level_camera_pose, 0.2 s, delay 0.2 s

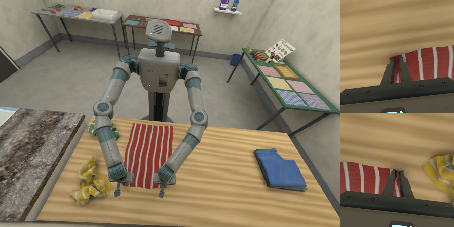R -189 938 160, 0 100 -3, -100 0 6, 16. L 52 938 155, 0 100 -3, -100 0 6, 16. Base. Camera 1752, 8 77 63, 99 -11 0
R453735290500600497400500506016 L513734289500600497400500506016 B500500500

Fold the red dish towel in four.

R453736290499600496400499506007 L513735289501600496400501506006
